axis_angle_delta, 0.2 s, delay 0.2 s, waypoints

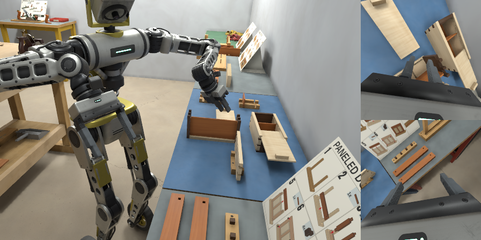R 451 -332 256, 64 0 -77, 0 -100 0, 96. L 409 303 117, 38 44 -81, 92 -23 31, 32. Base. Camera 905 -675 611, -53 71 -46, 79 62 4

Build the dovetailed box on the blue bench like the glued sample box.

right position: 0.1 -0.1 0.0; rotation: 0.91 0.16 0.39 0.2
left position: -0.6 7.2 -2.0; rotation: -0.22 -0.34 0.91 30.8
base: 0.0 0.0 0.0
